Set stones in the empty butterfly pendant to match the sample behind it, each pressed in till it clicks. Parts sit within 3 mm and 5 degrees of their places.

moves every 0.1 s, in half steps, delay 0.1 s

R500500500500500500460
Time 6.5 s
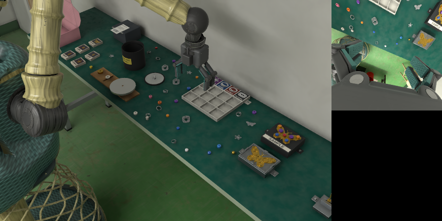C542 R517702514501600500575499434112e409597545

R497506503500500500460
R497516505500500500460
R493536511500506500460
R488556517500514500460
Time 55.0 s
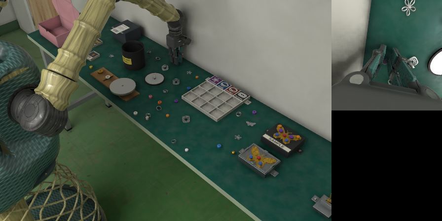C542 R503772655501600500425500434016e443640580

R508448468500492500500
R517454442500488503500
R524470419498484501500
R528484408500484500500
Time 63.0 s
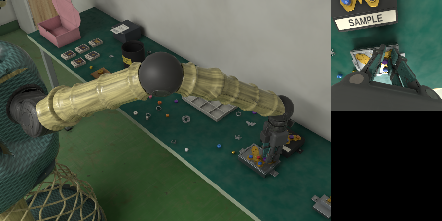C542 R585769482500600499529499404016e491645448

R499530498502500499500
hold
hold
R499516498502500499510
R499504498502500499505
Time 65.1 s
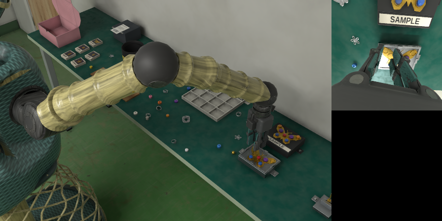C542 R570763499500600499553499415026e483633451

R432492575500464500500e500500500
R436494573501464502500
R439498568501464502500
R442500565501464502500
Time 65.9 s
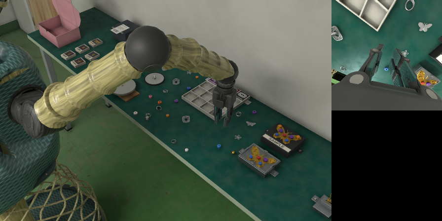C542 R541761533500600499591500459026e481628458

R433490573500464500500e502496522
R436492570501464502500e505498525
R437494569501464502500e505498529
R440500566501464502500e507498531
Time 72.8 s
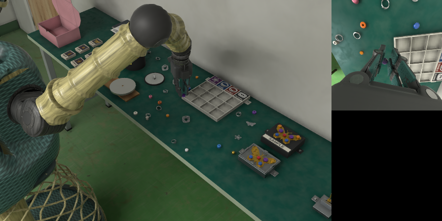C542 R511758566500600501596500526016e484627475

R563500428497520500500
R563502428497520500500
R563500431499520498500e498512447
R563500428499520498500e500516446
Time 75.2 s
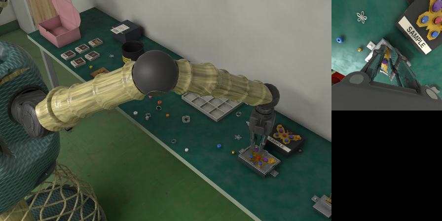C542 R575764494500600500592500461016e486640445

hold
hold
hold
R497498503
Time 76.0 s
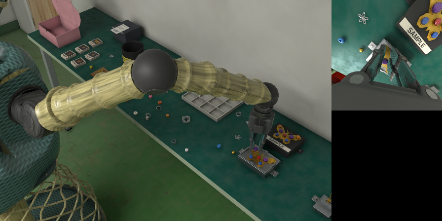C542 R574763494500600500592500460016e486640445

hold
hold
hold
hold
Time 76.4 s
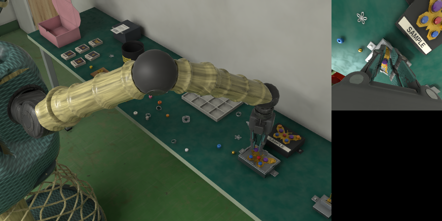C542 R575764494500600500592500460016e486640445

hold
hold
hold
hold
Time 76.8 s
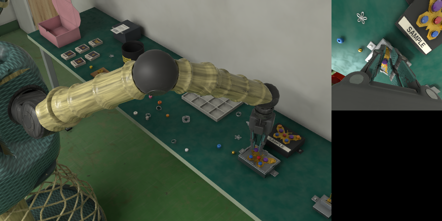C542 R575764494500600500592500460016e486640445

hold
hold
hold
R500510500
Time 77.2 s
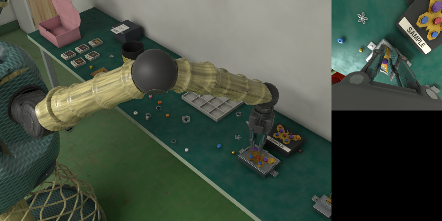C542 R574763494500600500592500460016e486640445

R500518500
R500518500
R498514501
R498508501
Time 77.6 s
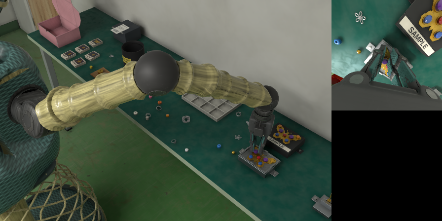C542 R575768494500600500592500460016e487642446

R497506503
R497510503
R498516501
R498522501
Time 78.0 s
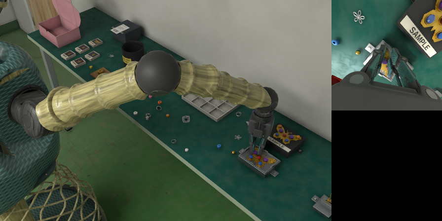C542 R575768494500600499592499460016e488642447

R497530500
R499530498503500500500
hold
hold
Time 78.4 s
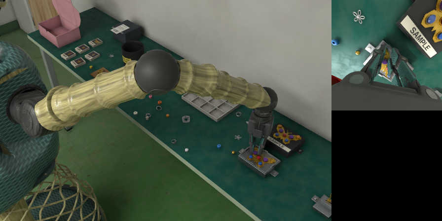C542 R575769494501600499592499460016e488642447

R499514498503500500510e501510486
R499504498503500500505e497504487
R497500500e497500493
Re500500497
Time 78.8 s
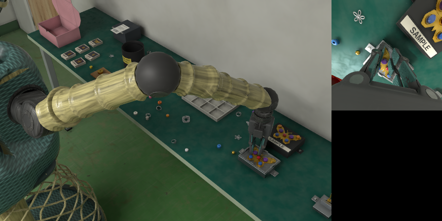C542 R575769494500600500592500460021e488643445

hold
hold
hold
hold
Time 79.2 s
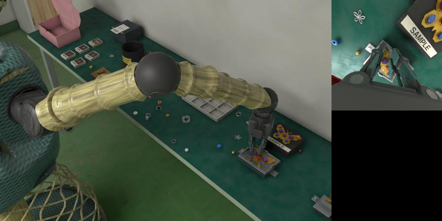C542 R574769494500600500592500460021e488643445

hold
R497490503
R491480508
R471476521499502498500
R449478536499504498503
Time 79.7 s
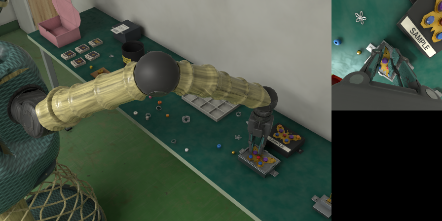C542 R573766495500600500592500460021e486639446

R433482551500504500500e478462520
R423486560500506500500e480466524
R418492561498508501500e483466529
R418496561498508501500e485468533
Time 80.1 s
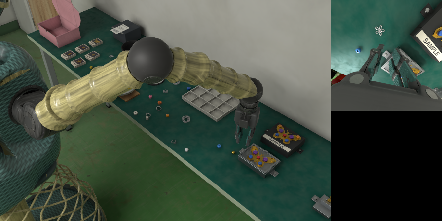C542 R559764506501600500590499456024e480628453

R421500559500506500500e486472534
R423500557501506502500e485472535
R426502555501508502500e485472538
R429504552501508502500e482472541
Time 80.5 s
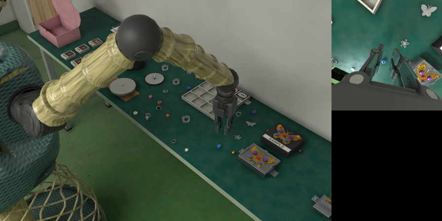C542 R541762520501600499587499451024e476621463

R424502556501508502500e478470546
R420496560500506500500e476470550
R421496559500506500500e478470552
R423498557501508502500
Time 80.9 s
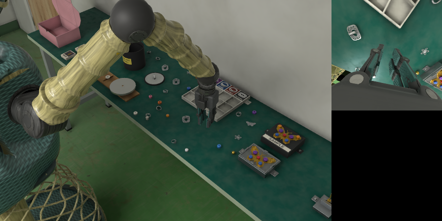C542 R522763534501600499584499446024e470614475

R424500556501508502500
R421498559501508502500
R421498559501506502500
R426502555501506502500e476484556
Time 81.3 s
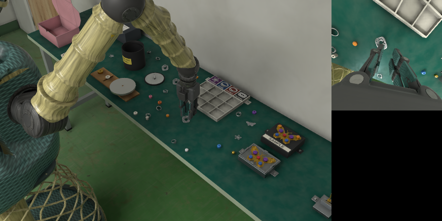C542 R508763545501600500581499441024e464607490

R437512549500506500500e481490556
R447520540500506500500e490498554
R463528527e501506546
R480532516e509512536
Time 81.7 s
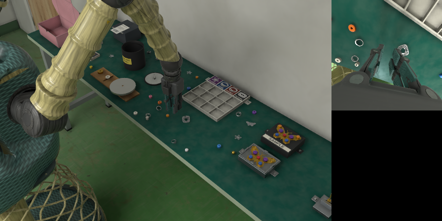C542 R494766555501600499578499438024e461606503

R492528506501500502500e513514523
R498516501e509508511
R500506500
hold
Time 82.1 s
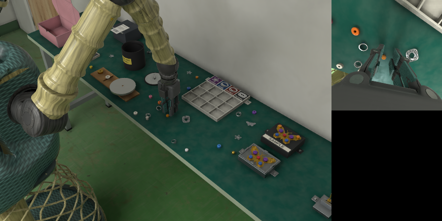C542 R493771556500600500578499438024e462608506

R500500500
hold
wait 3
R497504505
R495510509
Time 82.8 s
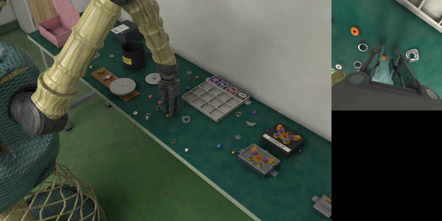C542 R493771557500600500578500438024e463608507

R496516508
R500518503
R500512500
R500504500
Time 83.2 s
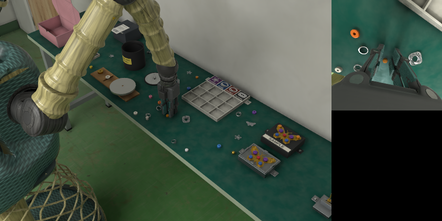C542 R492775558500600500578500438024e464610510

hold
R500500500500500500476
R500500500
hold
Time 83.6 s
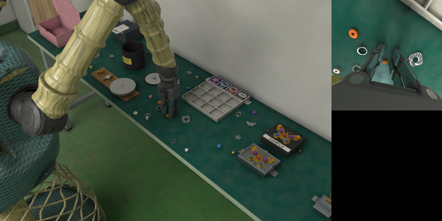C542 R492775558500600500578500438024e464610510

hold
hold
hold
hold
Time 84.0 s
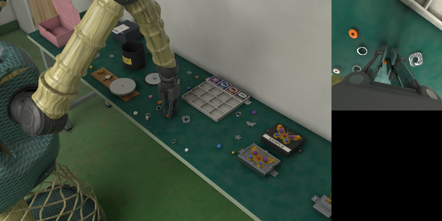C542 R492775558500600500578500438012e464610510

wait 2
R500486500
R502472499
R509456492
R525448483
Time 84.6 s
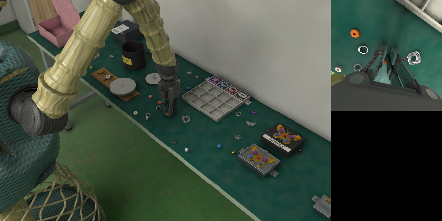C542 R493769557501600500578499438012e462608505

R548456467
R566470454
R575484450e526516427
R580490446e530522432
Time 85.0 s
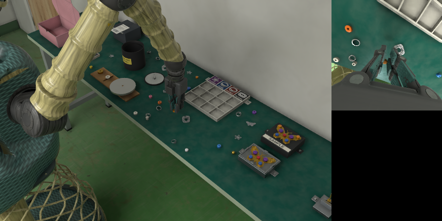C542 R505762549500600500578500438012e465608489

R580494446e527522445
R579496449e525522451
R580498446e525524454
R581498444500500500500e523526453
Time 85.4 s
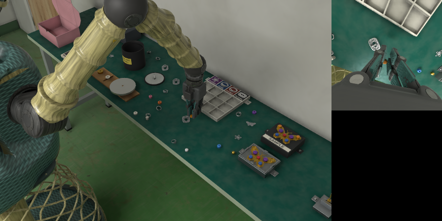C542 R522761537500600500578500438012e471614476

R580496446e523528455
R580496446e523528458
R578494447e523528461
R580496446e522530464
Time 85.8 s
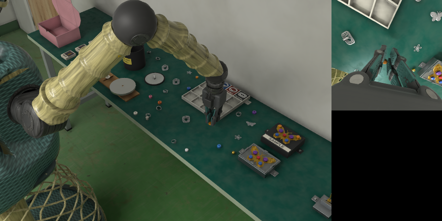C542 R542761523499600500578501438012e476620465

R581496447e522532467
R580496446e522534467
R578496447e522534470
R577498448e523536474
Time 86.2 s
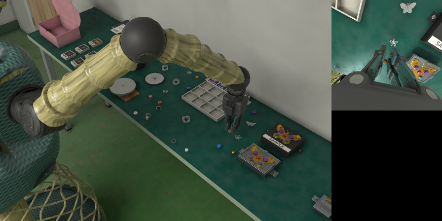C542 R558760512499600500578501438012e481629457

R569500455e522534480
R558502461
R546508471
R532512479
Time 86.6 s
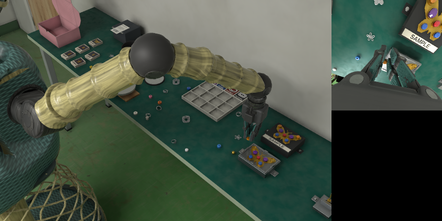C542 R573761502499600500578501438012e486636453

R517514489
R505512496
hold
hold
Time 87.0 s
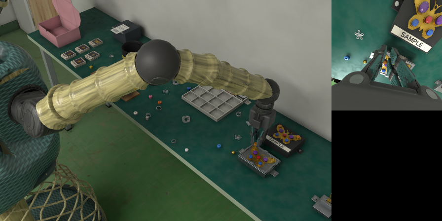C542 R576764500500600500578500438012e488638454

hold
hold
hold
hold
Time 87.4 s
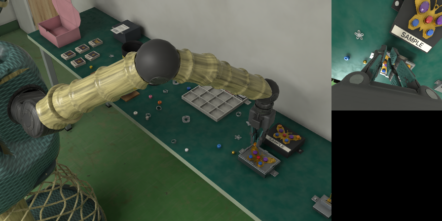C542 R576764500500600500578500438012e488638454

hold
R498510501
R495516504
R495516504
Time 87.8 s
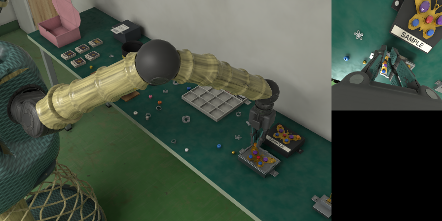C542 R576766500500600500578500438012e489639454

R497510503
R497508500
R499508498
R500512500
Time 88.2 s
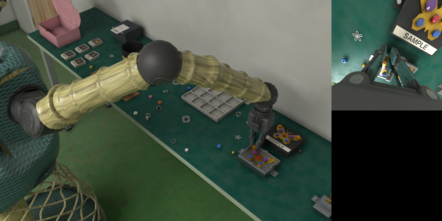C542 R576768500500600500578500438012e489640454

R498514501
R498522501
R498528501
R498530501
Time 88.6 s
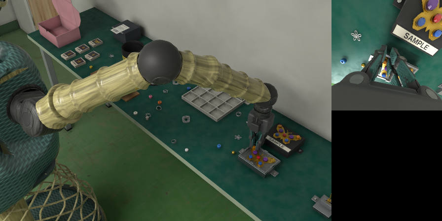C542 R576769500500600499579499438012e490640456

hold
hold
R499514498504502499510e499510480
R499502498504502499505
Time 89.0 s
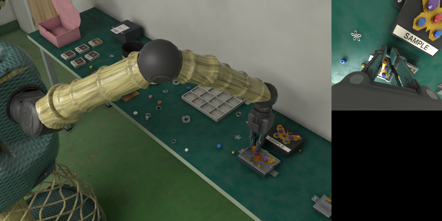C542 R576769500500600498579499438012e490640455

R497500500
R498498501
R497490503
R497482503
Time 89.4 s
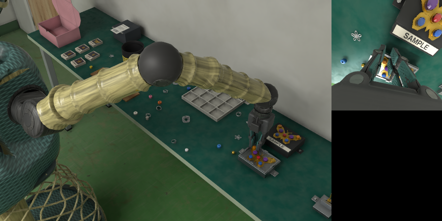C542 R576769500500600500578500438017e489640454

R498484501
R498492501
hold
R500500500500500500490
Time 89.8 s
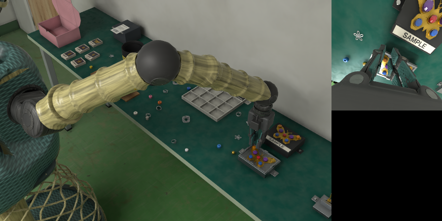C542 R576766500500600500578500438017e488639454

hold
hold
hold
hold
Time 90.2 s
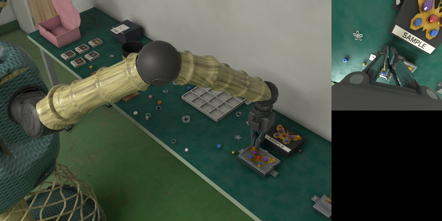C542 R576766500500600500578500437004e488639454

R498504501
R500510500
R500514500
R497518500500500500497
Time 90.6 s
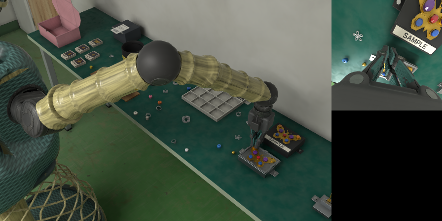C542 R576767500500600500578500438003e489640454

R497524500
R499530498
hold
R499528498
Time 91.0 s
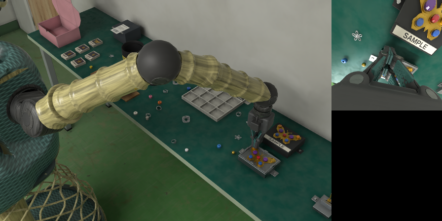C542 R576768500500600499578499438000e490640455

hold
hold
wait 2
R499510498503500500503
R497496500
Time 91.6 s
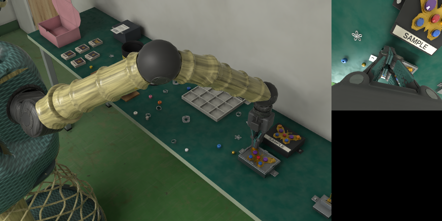C542 R576768500500600499578499438000e489640455

R497492500
hold
hold
hold
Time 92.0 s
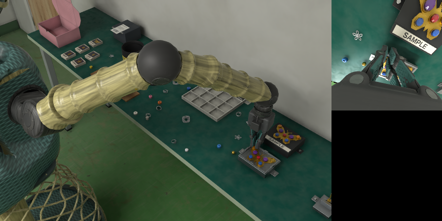C542 R576767500500600500578500438008e489639454

hold
hold
R500500500
hold
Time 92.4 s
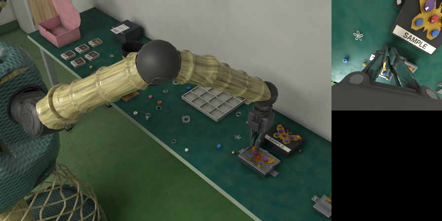C542 R576767500500600500578500438008e489639454

hold
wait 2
R498496501
R497496503
hold
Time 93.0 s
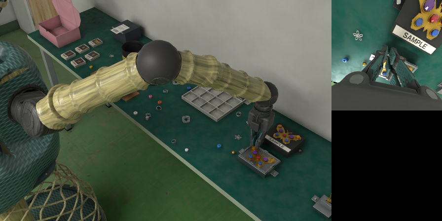C542 R576767500500600500578500438008e488639454

hold
hold
R498488504
R494478512
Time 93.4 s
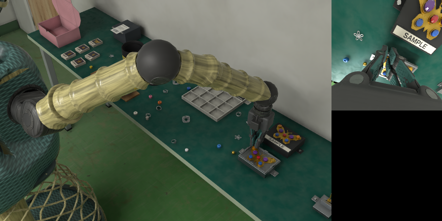C542 R575766500500600500578500438008e488638454

R483476537e493484513
R474480563500502500514e496482529
R466486582500504500500e499480547
R463492594500504500500e500482557
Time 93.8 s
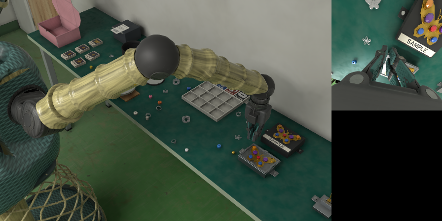C542 R572762510500600500578500437014e487634461

R460496597500504500500e502486560
R462498596500504500500e502490560
R463500594500504500500e502490563
R465504590500504500500e499490562
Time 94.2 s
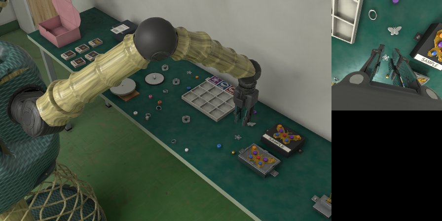C542 R564761532500600499576499435022e487630476

R466502592501504502500
R463498594503504500500
R463496594502504499500
R462498593500504500500
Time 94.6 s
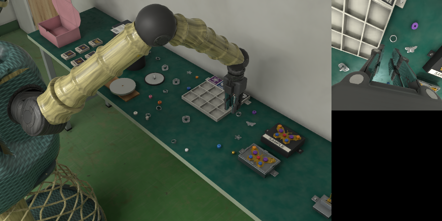C542 R556762552500600500573500432022e486628491

R462500593500504500500
R463500594502504499500
R462498596503504500500e492504563
R463498594501504502500e492508560
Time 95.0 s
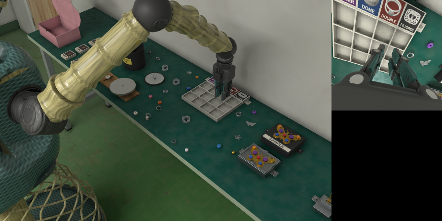C542 R548762573500600500571499430022e483628507

R463500591500504500500e489506566
R463502591500504500500
R463498594500504500500
R462500593502504499500
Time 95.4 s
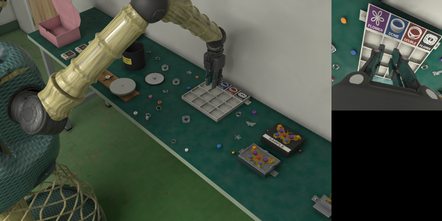C542 R539762596500600499569499427022e480629523

R465500593503504500500
R463504591501504502500
R469510582500504500500
R471520570
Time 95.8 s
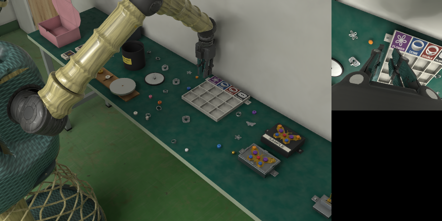C542 R532763616500600499566500425022e476633538

R479528548502502499500
R489532527
R496528511
R500518503e512514498
